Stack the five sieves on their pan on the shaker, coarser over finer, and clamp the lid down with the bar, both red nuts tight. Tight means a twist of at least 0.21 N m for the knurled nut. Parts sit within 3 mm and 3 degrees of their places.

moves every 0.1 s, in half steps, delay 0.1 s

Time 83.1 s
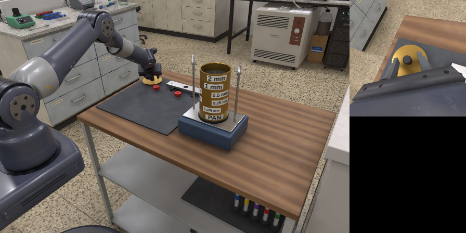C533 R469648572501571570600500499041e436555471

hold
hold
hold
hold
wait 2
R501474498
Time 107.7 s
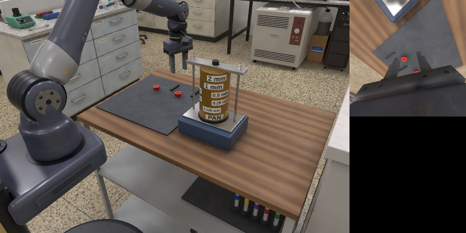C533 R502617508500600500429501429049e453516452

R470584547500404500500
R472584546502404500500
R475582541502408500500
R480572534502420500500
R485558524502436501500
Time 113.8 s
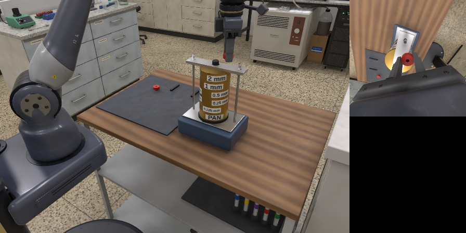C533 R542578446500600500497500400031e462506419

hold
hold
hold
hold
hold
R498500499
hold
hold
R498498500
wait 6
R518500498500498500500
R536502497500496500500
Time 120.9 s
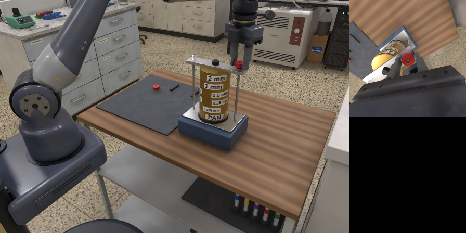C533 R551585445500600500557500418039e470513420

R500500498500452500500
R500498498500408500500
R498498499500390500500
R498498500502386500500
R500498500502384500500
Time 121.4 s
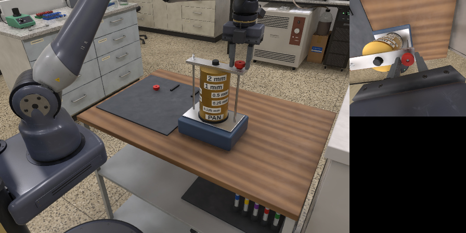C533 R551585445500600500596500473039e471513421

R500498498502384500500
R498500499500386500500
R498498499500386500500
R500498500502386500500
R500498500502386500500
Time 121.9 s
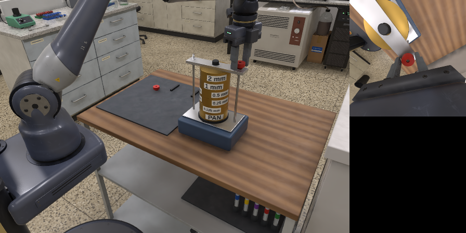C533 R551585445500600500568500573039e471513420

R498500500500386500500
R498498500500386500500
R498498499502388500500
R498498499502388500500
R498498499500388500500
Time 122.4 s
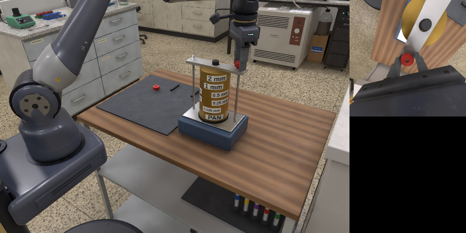C533 R551585445500600500467500594039e471513420

R498500499500386500500
R500500500502384500500
R500498500502386500500
R498498499500386500500
R498498499500386498500
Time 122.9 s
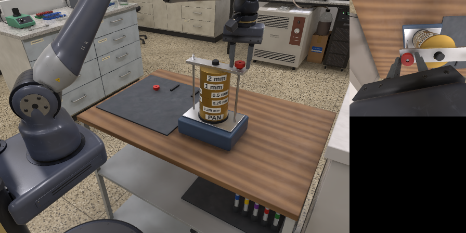C533 R551585445500600500401500514039e471513421

R498498499502386500500
R498498499502384500500
R500500498502384500500
R498498499502386500500
R498498499500386500500
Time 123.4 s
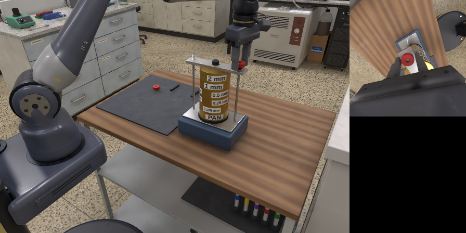C533 R551585445500600500442500418039e471513420

R498498499500394498487
R500500500502434500500
R498498500502478500500
hold
R500498500500500500500
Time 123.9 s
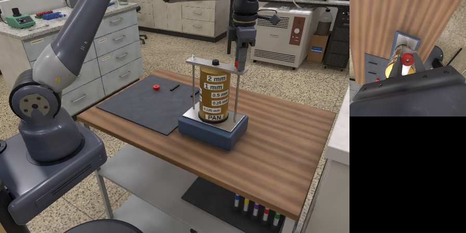C533 R551585445500600500501500400031e471513421

R500498500500500500495
hold
hold
R500498500500550500500
R500498500500598498500
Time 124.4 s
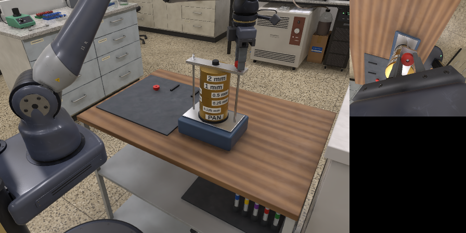C533 R551585445500600500486500401031e471513421

R500498500498614499500
R500498500498616500500
R498498500500614500500
R498498499500614500500
R498498499498616500500
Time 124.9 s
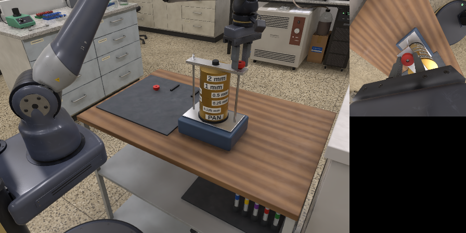C533 R551585445500600500406501466031e471513420

R498498499498614500500
R498498499500614502500
R498498499500616502500
R498498499498614500500
R498498499498612500500
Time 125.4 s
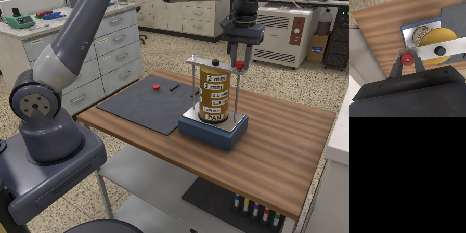C533 R551585445500600500427500568031e471513421

R498498499500614500500
R496498499500614500500
R496498499500616500500
R496498499498616500500
R496498501499614502500
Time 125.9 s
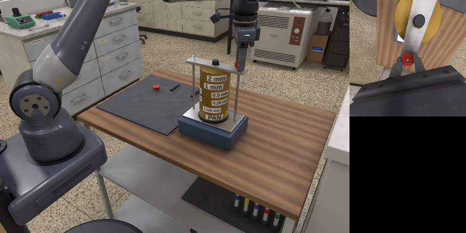C533 R551585445500600500528500596031e471513421

R496498501500612500500
R496498501500614500500
R496498501498614500500
R496498501498616500500
R496498501500614502500
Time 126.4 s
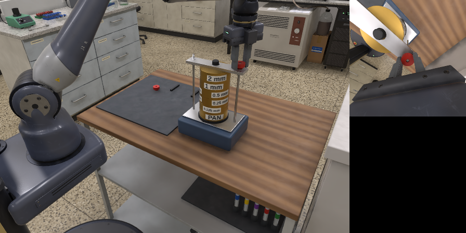C533 R551585445500600500598500521031e471513421

R498498500500616502500
R498498500500616500500
R498498500500614500500
R498498500500606500510
R498498500500566500508
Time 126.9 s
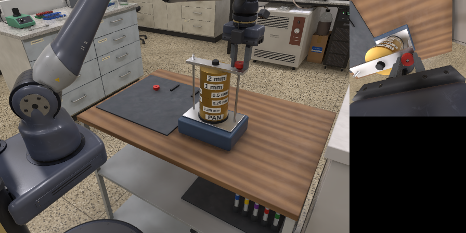C533 R551585445500600500565500424037e471513420

R498498500500524500500
hold
R498500499500492500500
R498500499500450500500
R500498498500408500500
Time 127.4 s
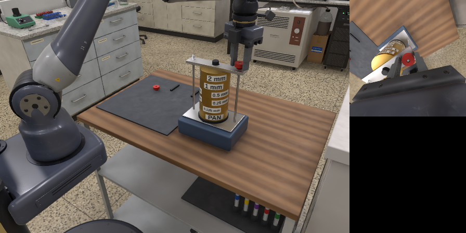C533 R551585445500600500569500427039e471513421

R500498498500388500500
R498498499502386500500
R498498500502386500500
R498498499502386500500
R498500499500386500500
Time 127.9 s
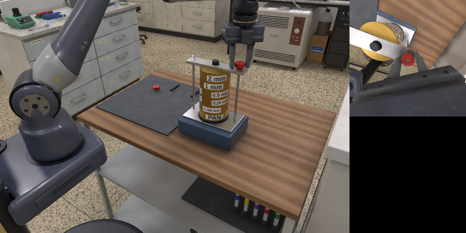C533 R551585445500600500596500526039e471513421

R500498498500386500500
R500498500502386500500
R498500500502388500500
R498498499500388500500
R498498499500384500500
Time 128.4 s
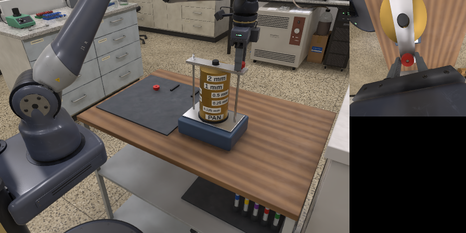C533 R551585445500600500521500598039e471513421

R498500499502386500500
R498498499502388500500
R500498498502386500500
R500498500500384500500
R498500500500384500500
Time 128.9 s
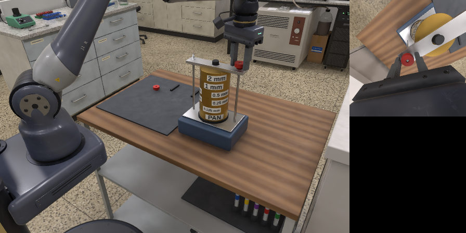C533 R551585445500600500423500564039e471513421

R498498500502386500500
R498498499502388500500
R500498498501386498500
R498498499500384498500
R498498499500384500500
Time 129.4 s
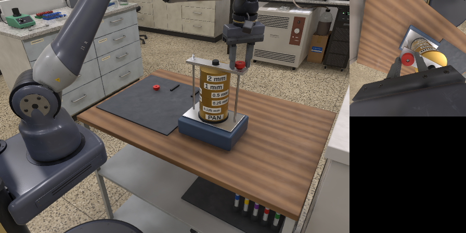C533 R551585445500600500408500461039e471513421

R498500499500386500500
R500500498502386500500
R498498500502386500500
R498498500502394500487
R498498499500434500500
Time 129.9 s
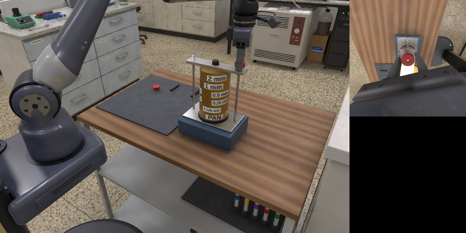C533 R551585445500600500489500401039e471513421

R500498498500476500500
hold
hold
hold
R500498500500550500500
R500498500500598500500
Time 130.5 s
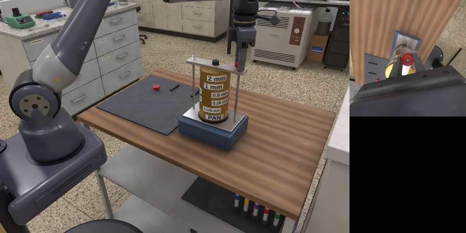C533 R551585445500600500495500400031e471513421

R500498500500614500500
R500498500498616500500
R500498498498616500500
R498498499498614500500
R498498499498616500500
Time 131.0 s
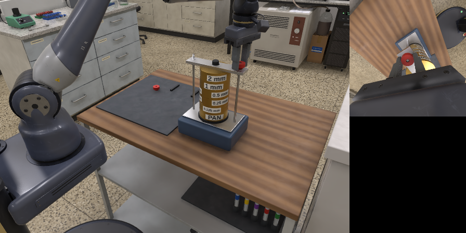C533 R551585445500600501410500457031e471513420

R498498499498614500500
R498498499498614500500
R498498499499614502500
R498498499499616502500
R498498499500614500500
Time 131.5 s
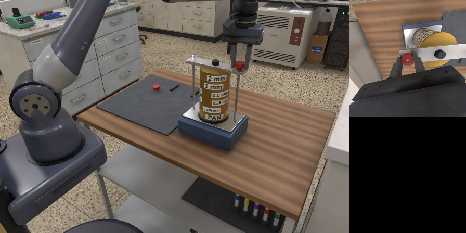C533 R551585445500600500420500560031e471513421

R498498499500616500500
R496498499500614500500
R496498499498616500500
R496498499498614500500
R496498501500614500500
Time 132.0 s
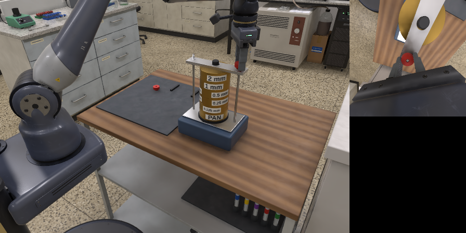C533 R551585445500600500518500598031e471513421

R498500500500614500500
R498500500500616500500
R498500500500614500500
R498500500500614500500
R498500500498616500500
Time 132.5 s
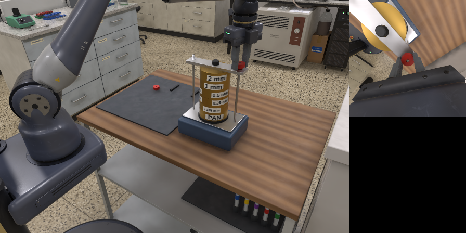C533 R551585445500600500595500531031e471513420

R498500500498616500500
R498498500500616502500
R498498500500614502500
R498498500498604500510
R498498500500566500509
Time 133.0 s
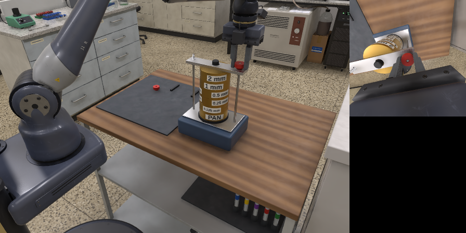C533 R551585445500600500571500430031e471513421

R498498500500524500500
hold
R498500499500492500500
R498500499500450500500
R498498499502408500500
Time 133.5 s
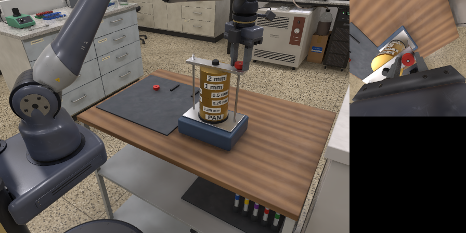C533 R551585445500600500562500422040e471513421

R498498500502390500500
R500498498500386500500
R500498498500384500500
R498500499502386500500
R498498499502386500500
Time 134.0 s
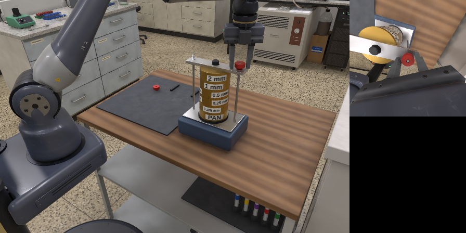C533 R551585445500600500599500516040e471513421

R498498499500386500500
R500498500500386500500
R498500500500384500500
R498500499502386500500
R498498499502386500500
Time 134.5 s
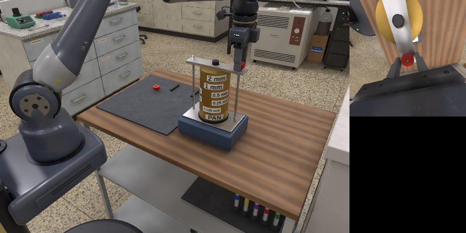C533 R551585445500600500531500595040e471513421

R500498498500388500500
R498498499500388500500
R498498500502386500500
R498498500502386500500
R500498498500388500500
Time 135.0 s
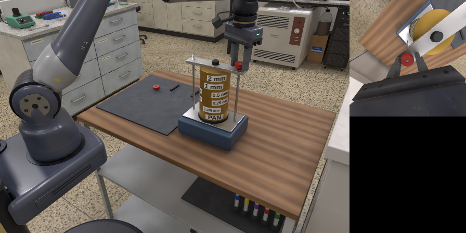C533 R551585445500600500430500572040e471513421

R500500498500386500500
R498500499502386500500
R498498499502386500500
R498498499501384498500
R500498500500386498500
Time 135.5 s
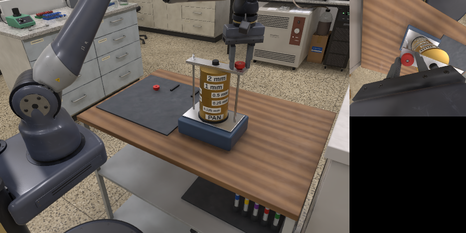C533 R551585445500600500404500472040e471513420

R498498500500384500500
R498500499502386500500
R498498499502386500500
R498498499500394500486
R500498500500436500500
